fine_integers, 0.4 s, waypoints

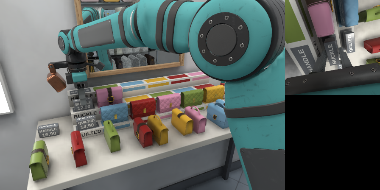R 806 282 117, 0 0 -100, -100 2 0, 35. Base. Camera 77 345 436, 84 -37 -40, -41 -91 -1
80557,28218,11710,21967,-22399,1,3503,0,0,0

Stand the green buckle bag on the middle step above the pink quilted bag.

79223,29328,16910,24940,-19020,17,3503,-12,-1,0
